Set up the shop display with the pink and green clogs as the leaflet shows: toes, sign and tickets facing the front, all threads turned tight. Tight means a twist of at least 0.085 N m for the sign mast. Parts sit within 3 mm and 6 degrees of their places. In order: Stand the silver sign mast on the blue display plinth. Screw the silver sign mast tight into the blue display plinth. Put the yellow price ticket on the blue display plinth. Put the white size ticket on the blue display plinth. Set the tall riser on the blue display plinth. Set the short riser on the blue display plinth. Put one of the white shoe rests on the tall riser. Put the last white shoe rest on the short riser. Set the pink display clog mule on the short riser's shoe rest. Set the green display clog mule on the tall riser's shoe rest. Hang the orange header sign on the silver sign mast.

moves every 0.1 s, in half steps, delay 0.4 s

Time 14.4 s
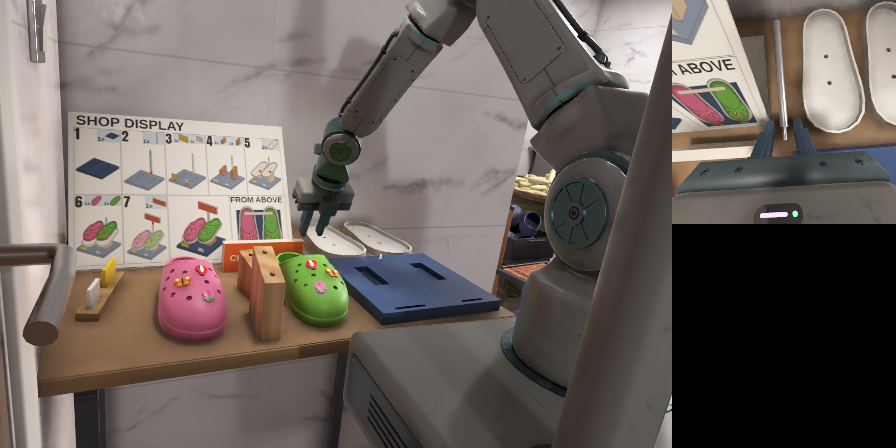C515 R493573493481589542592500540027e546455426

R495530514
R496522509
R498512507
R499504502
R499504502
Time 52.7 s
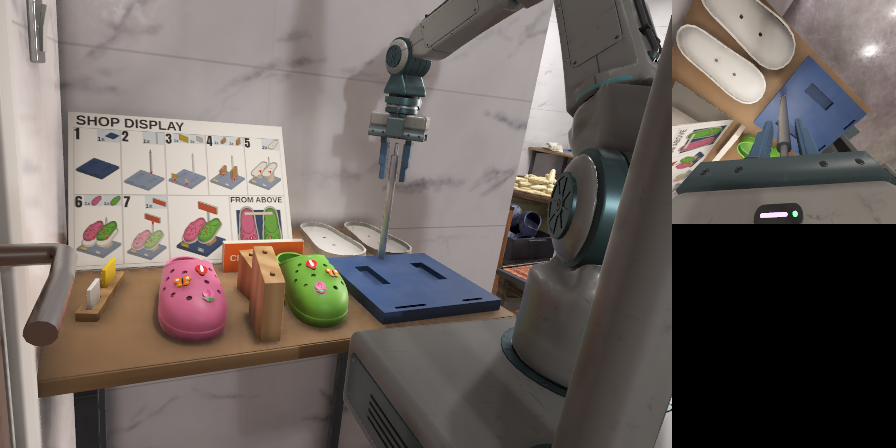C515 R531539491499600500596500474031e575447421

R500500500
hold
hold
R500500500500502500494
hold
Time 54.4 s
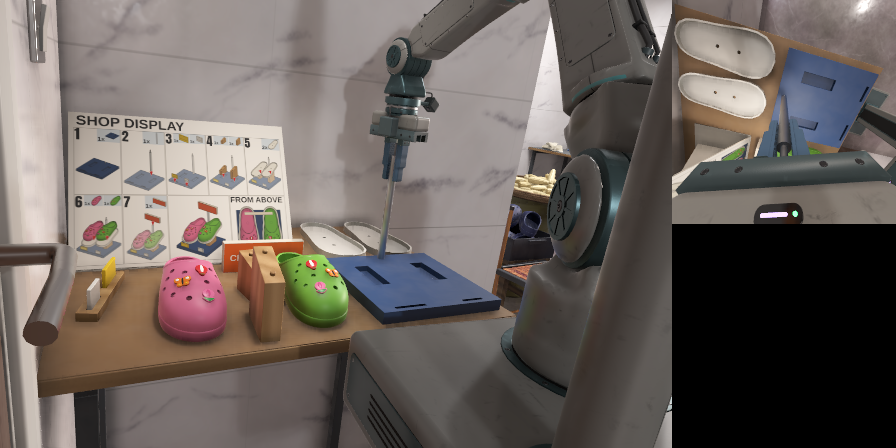C515 R531539491499600501562501421016e570445419

R502498499500536500500
R501498498500536500500
R501498498500538500500
R501498498500538500500
R501498498499536498500
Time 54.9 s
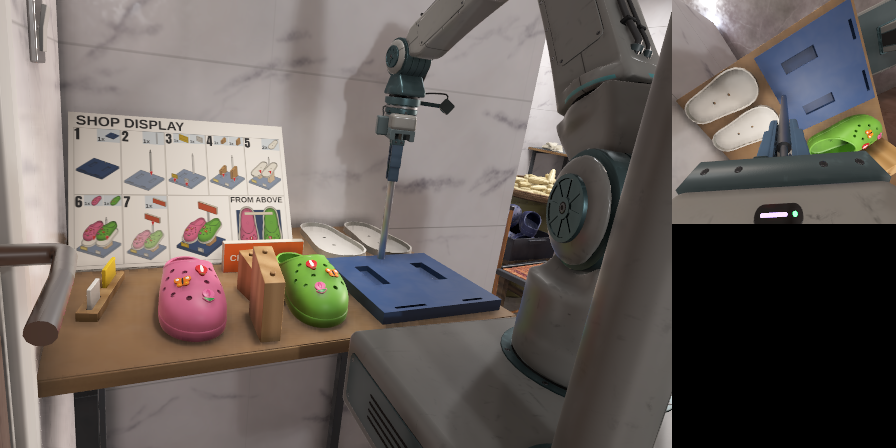C515 R531539491499600501498501400016e565444417

R501498498499536498500
R501498498500536500500
R501498498499536498500
R501498498499542498500
R501498498499568498500
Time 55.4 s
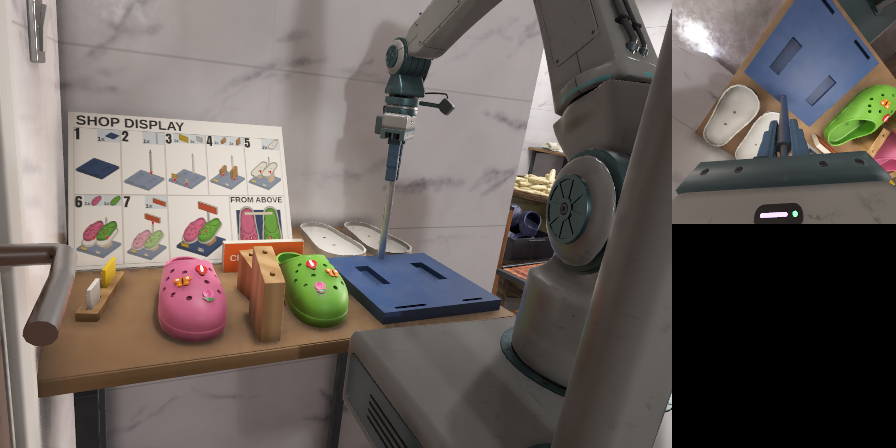C515 R531539491499600501464500407016e562443417

R501498498499590498500
R501498498499578498500
R501498498499552498500
R501498498499538498500
R501498498499536498500
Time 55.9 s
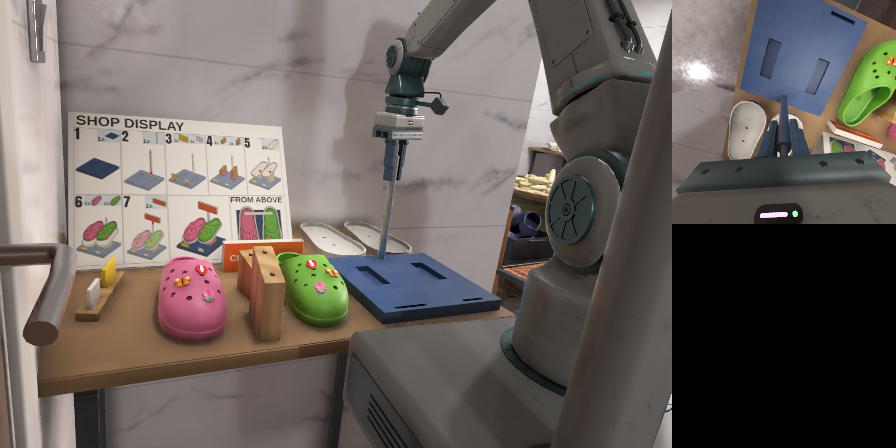C515 R531539491499600501428500431016e559443416

R501498498499536498500
R501498498499542498500
R501498498499568498500
R501498498499596498500
R501498498499608498500
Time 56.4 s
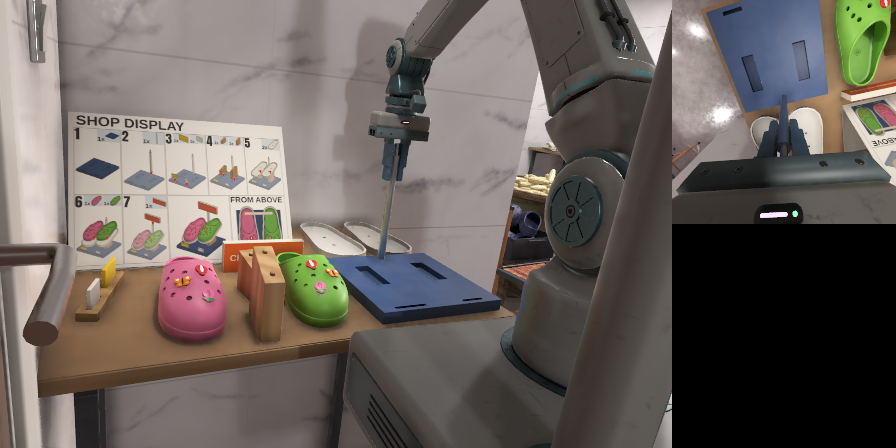C515 R531539491499600500403499476016e556443415

R501498498499610498500
R501498498499612498500
R501498498499612498500
R501496498499612498500
R499496498499612498500
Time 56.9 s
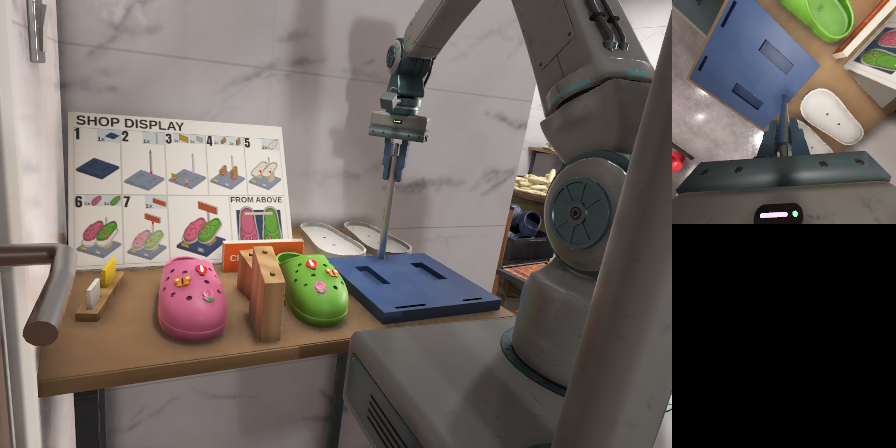C515 R531539491499600500410499545016e551443413

R499496498499612498500
R499496498499610498500
R501496498499612498500
R501496498500606500500e480504495
R500496500500566500500
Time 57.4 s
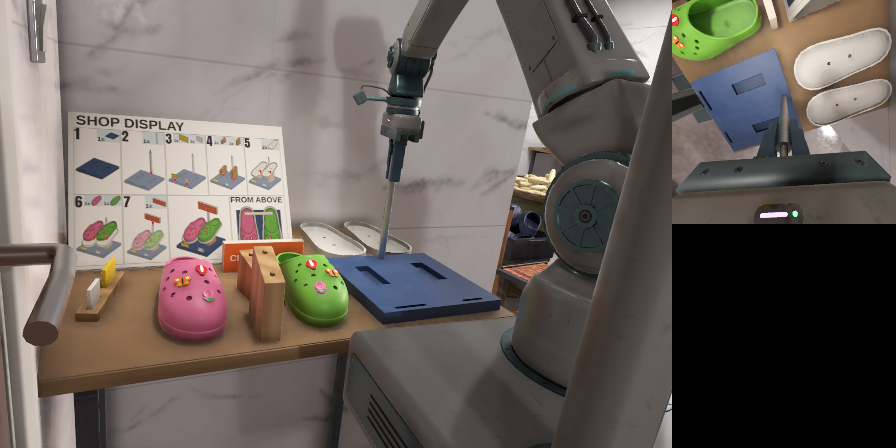C515 R531539491499600500493500600016e544444411

R502500499500492500500
R500500500
hold
hold
hold
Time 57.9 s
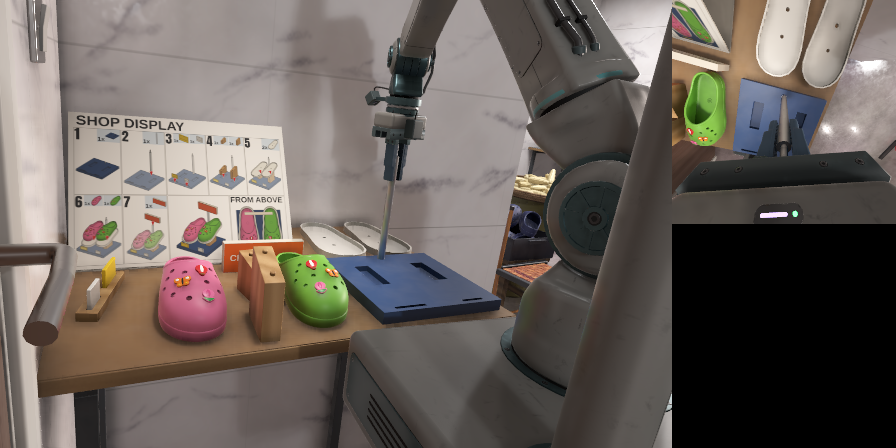C515 R531539491499600500573500568016e538445410

R500500500500498500519
hold
hold
hold
hold
R493498506
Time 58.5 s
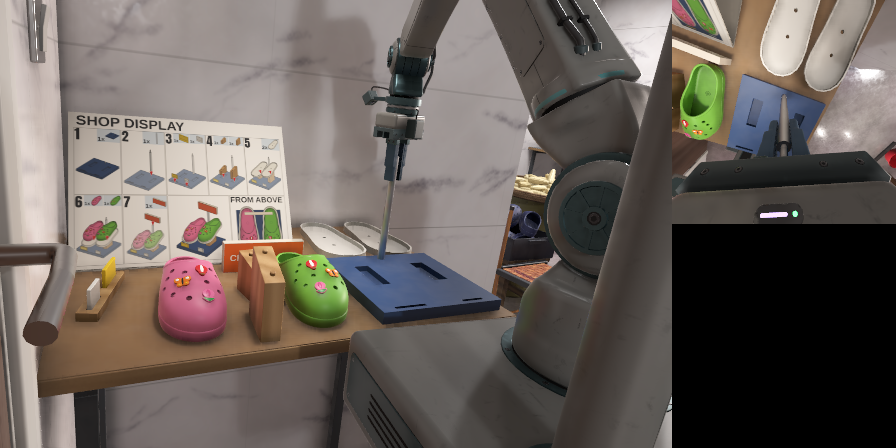C515 R531539491499600500565500576021e539445410

R481496516
R459498524501498502500
R439500527501494504540
R419506514503486510500
R403514494504478515500
R397520474506474515500
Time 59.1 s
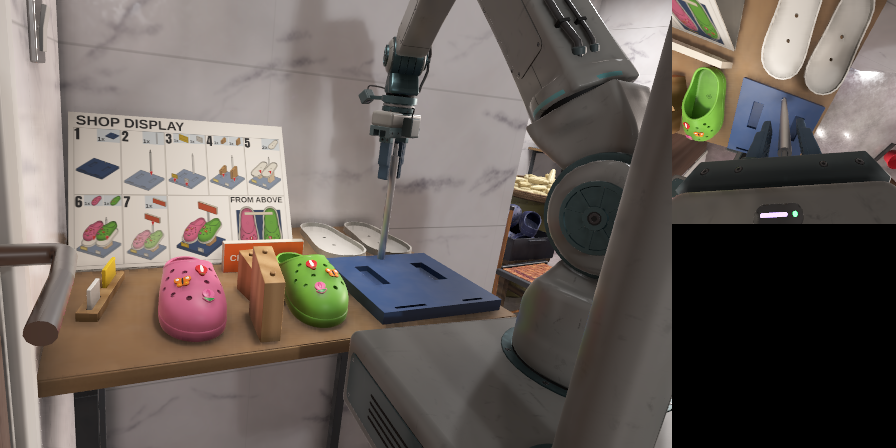C515 R529538493499600500564500577035e538446411

R399524464506476515500
R402524454504480513500
R406526447503484512500
R408528445503486510500
R406528445503486510500
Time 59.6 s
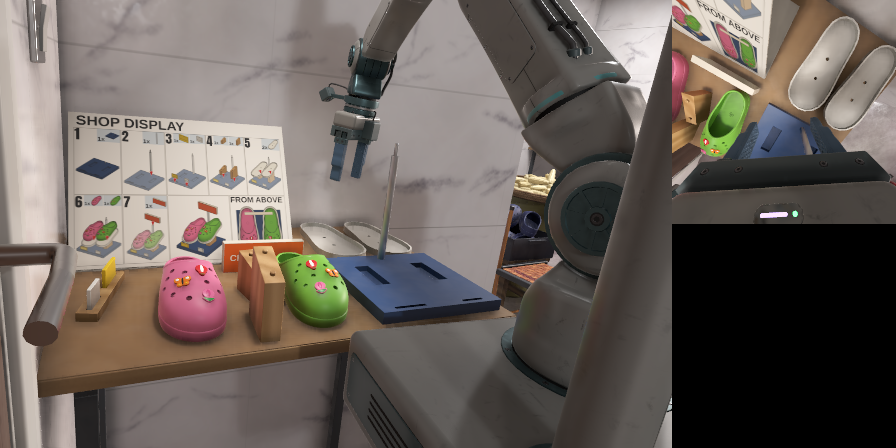C515 R505542492489599503550503587075e533449413

R408528446503484510500
R408528445503482510500
R407528443503482512500
R407528443503482512500
R407528443504480513500
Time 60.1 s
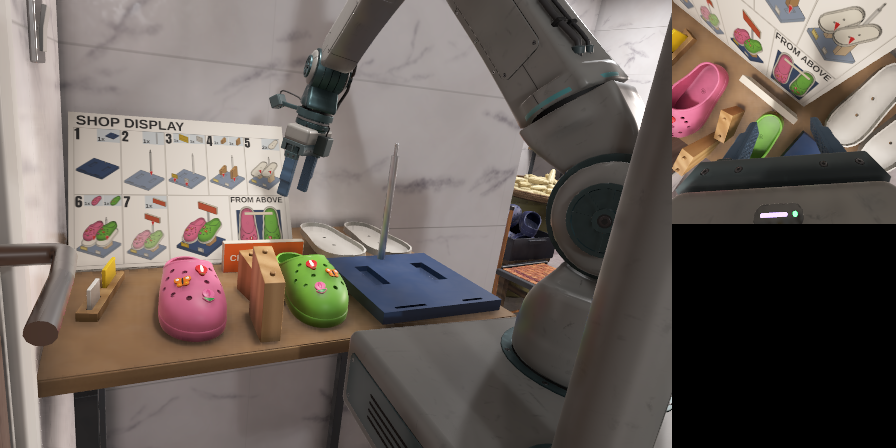C515 R479549478479598503536505593075e527449407

R407528443504480513500
R409528442504480513500
R409528440504478513500
R411530440504476515500
R411528440504476515500
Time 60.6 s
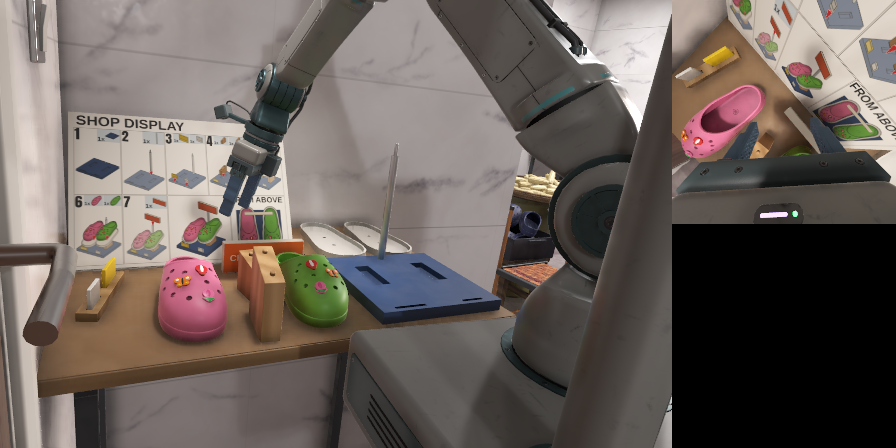C515 R455557462468595501519505598075e520452405

R413528441504478515500
R416526444504480513500
R434520456503484512500
R457512471502488508500
R482506486501494504500
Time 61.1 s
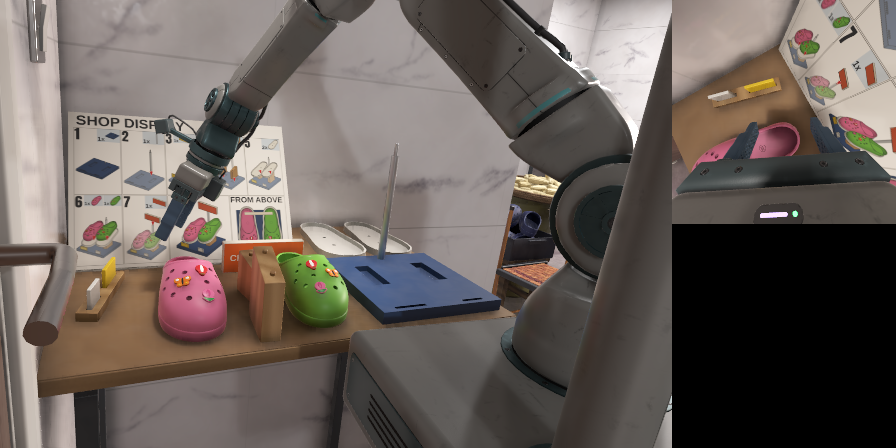C515 R430564446456590497497502600075e512458405

hold
R500500500
hold
hold
R498506499
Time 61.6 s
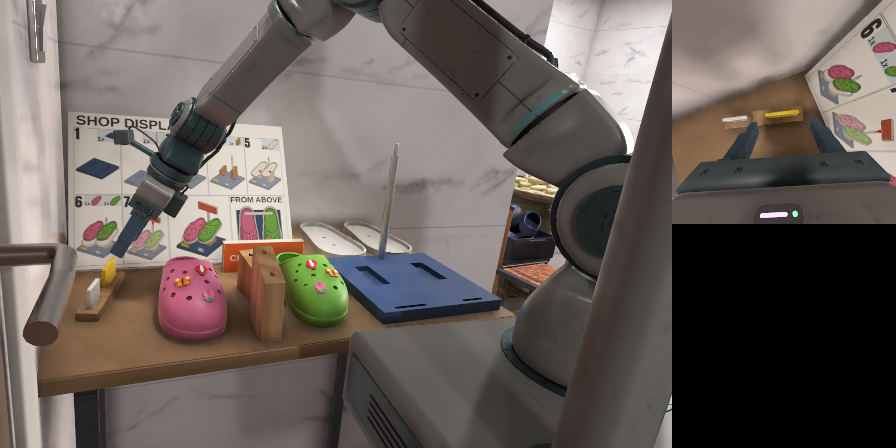C515 R418568437451587494486500599075e507464405

R494514500498498501500
R489524497499496502500
R485532498501494502500
R480534495
R479536493500496500500
R482530497
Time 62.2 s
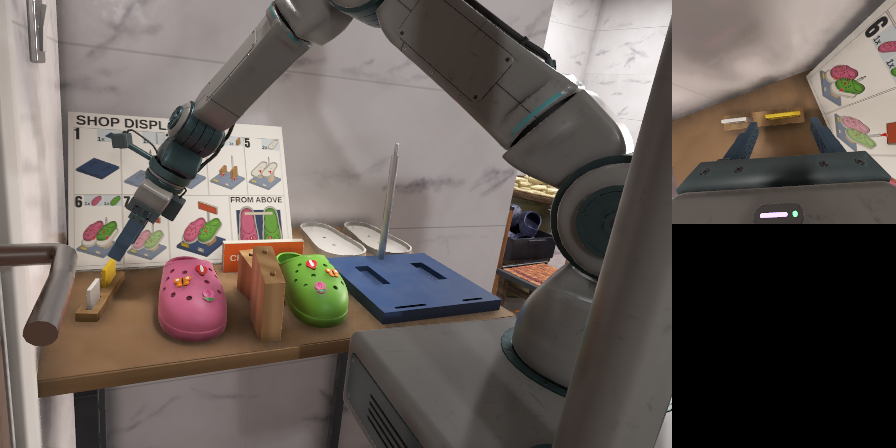C515 R417571437451587493485500599075e506466406

R487524497
R491518498
R494512500
hold
R500500500
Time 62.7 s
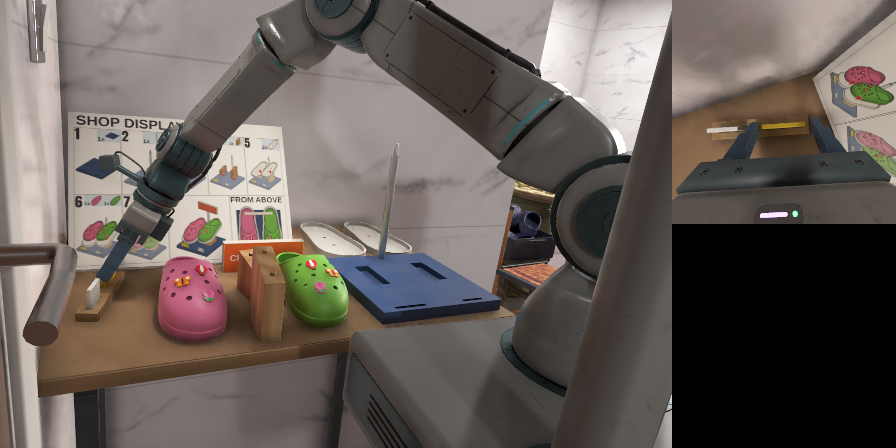C515 R412579436450586491482500598075e502473408

R502498499500500500460
R500500500500500500460
R500500500500500500460
R500500500500500500490
R500498500500500500490
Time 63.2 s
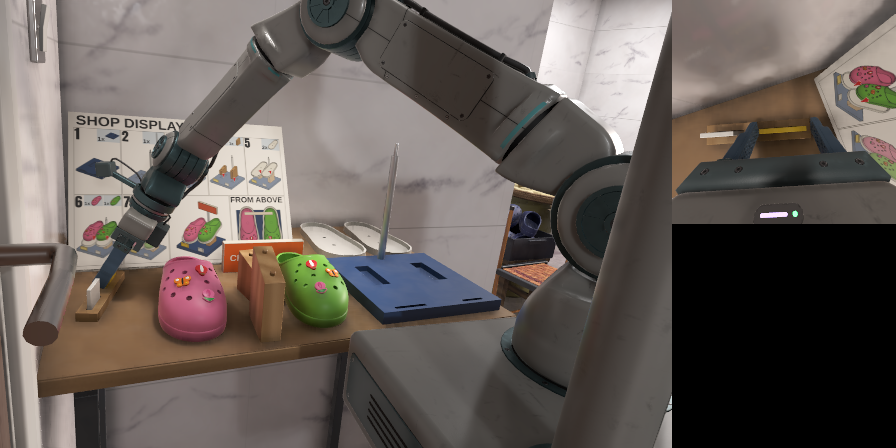C515 R411581436450586491482500598072e501476409

R500488500500500500490
R502474499
R506458500500498500500
R516446500500494500500
R539444500500484500500
R562448498498474501500
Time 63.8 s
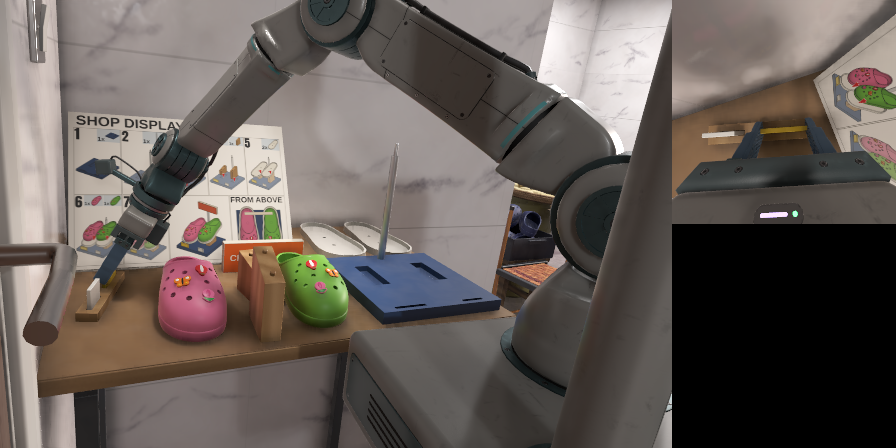C515 R411580436450586491482500598059e501475408

R577454500498468501500
R582456498498464499500
R584458497498462499500
R587460499499462498500
R589464498500462500500
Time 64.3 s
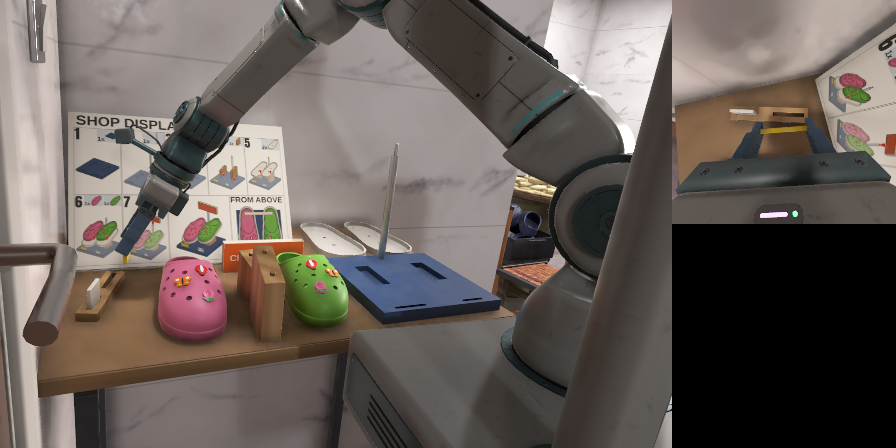C515 R420566436451586484469500595059e509465409

R593468497498462501500
R595474499498462499500
R595478499498464499500
R597484498499464498500
R603490498499462498500
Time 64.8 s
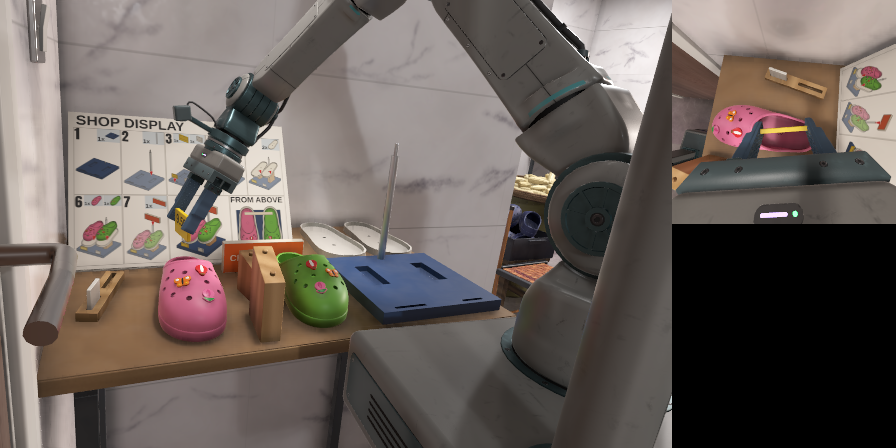C515 R443556435459586470439499579059e525454413

R605494498498462499500
R605500498498462499500
R607504497500462500500
R610508499500462500500
R608508499499464498500e539492506
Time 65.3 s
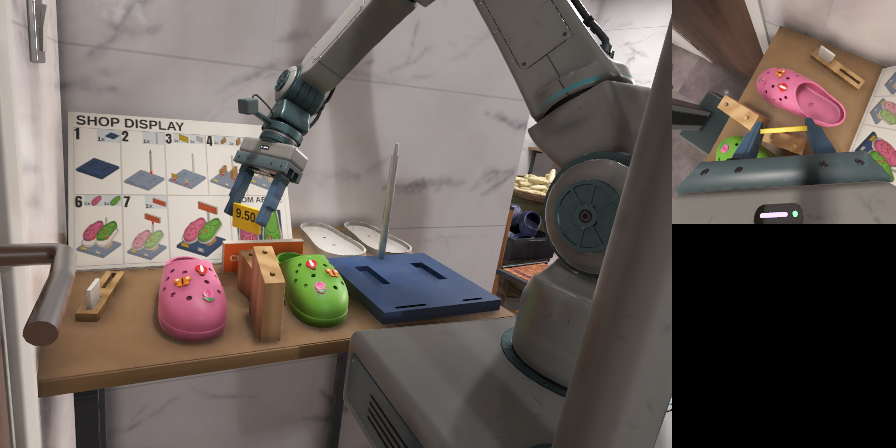C515 R470551435472586458416499554059e538448414

R605512498498464499500
R601516499499462498500
R595518499500462500500
R586524497500464500500
R584528495499464498500
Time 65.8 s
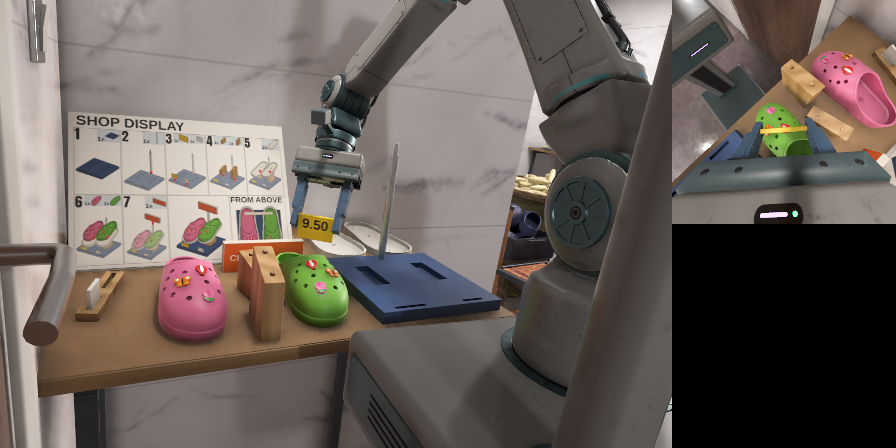C515 R498553435488587451403500523059e548444414

R578532497499462498500
R572534497500462500500
R567538496500464500500
R563538495500466500500
R549542497500472500500
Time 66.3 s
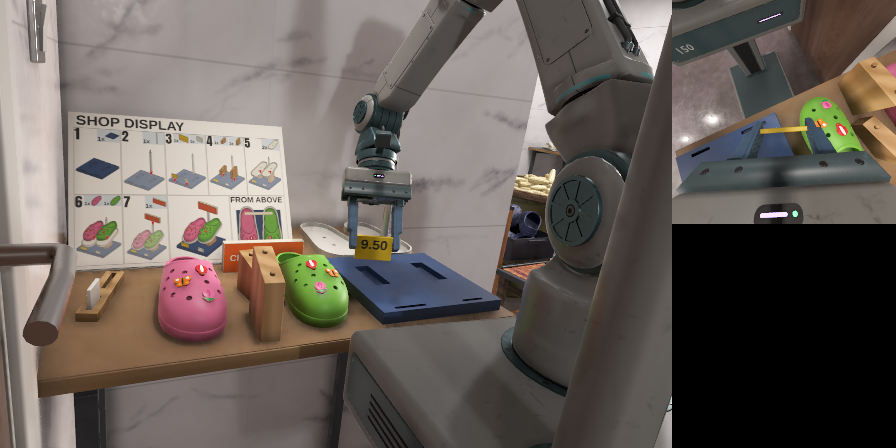C515 R522559434505586450401500489059e555444416

R533542499499480498500
R516534500
R506524500502498499500
R502512499
hold
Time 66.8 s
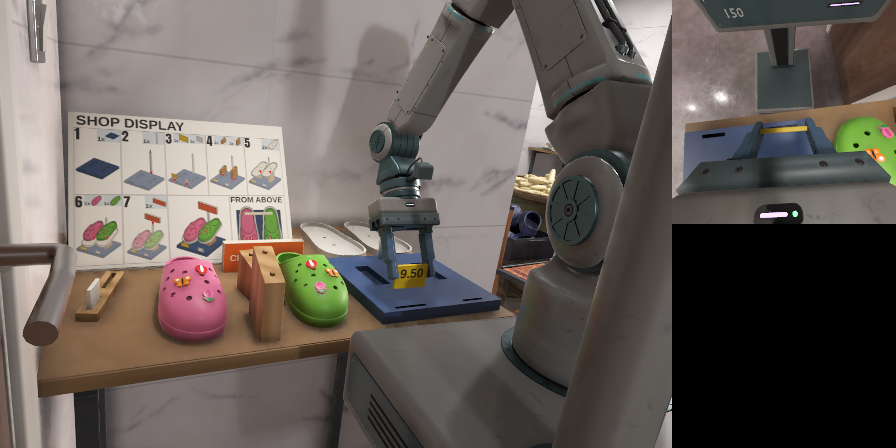C515 R538570433519586454408500461059e557447420

hold
hold
R500500500
hold
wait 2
R500502500
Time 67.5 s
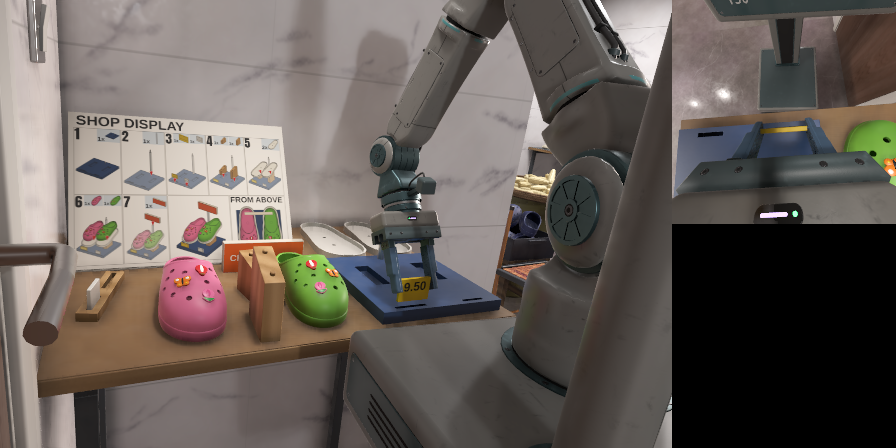C515 R539575434521587455409500458059e556449423

R499506498
R499510498
R500512500501500502500
R500512500
R502510499
R502510499
R500512500
R500512500
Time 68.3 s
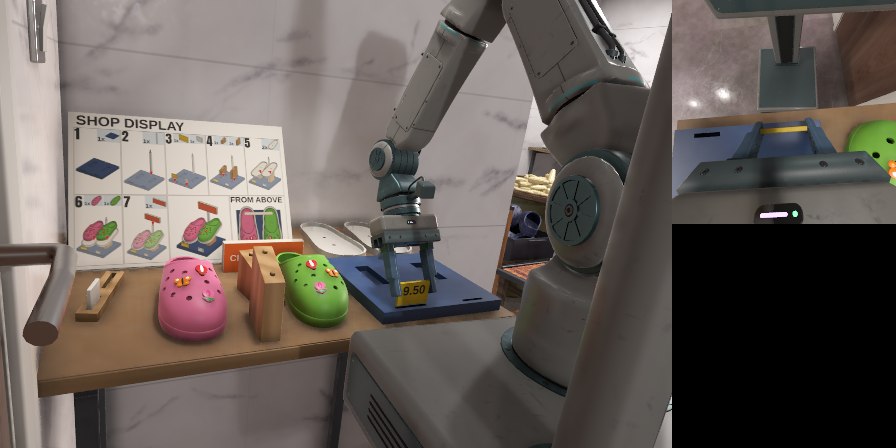C515 R539577433521587455409500458059e555451424

R500510500
R500508500
hold
R500500500
hold
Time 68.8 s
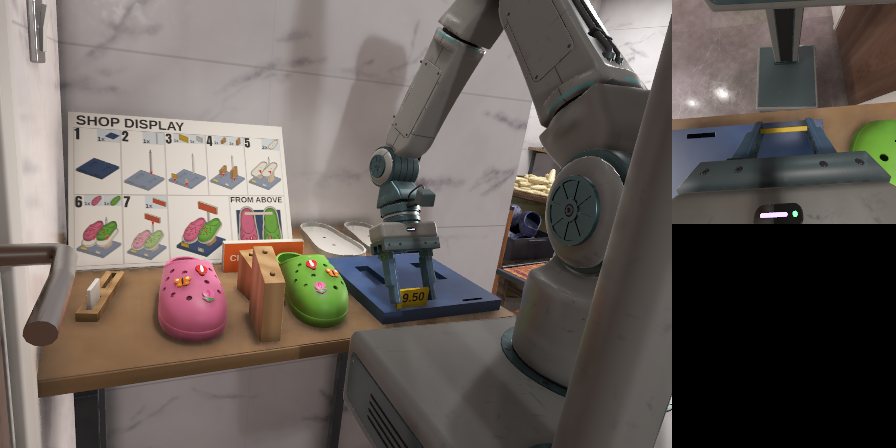C515 R539580433520587455409500459059e555452426

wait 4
R500500500500500500510
hold
hold
hold
R501496502
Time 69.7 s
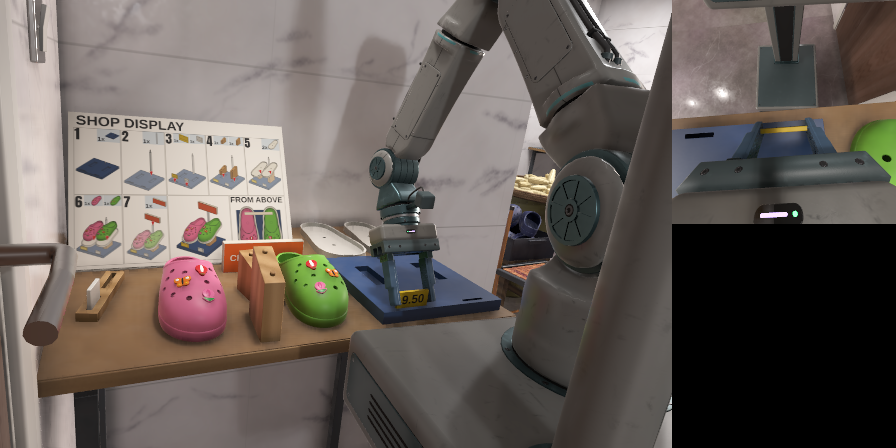C515 R539580433520587455409500459059e555453426

R497488505
R493476512
R489460522
R483448528500504500500
R473446522500512500500
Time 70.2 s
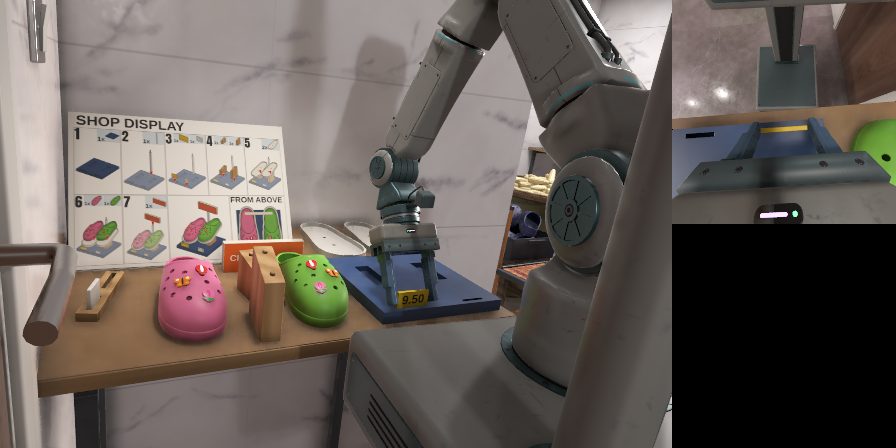C515 R539580434520587455409500459069e555453426

R463452515500520500489
R452462507499530498500
R446468500499536498500
R440472494500538500500
R437474488501538502500
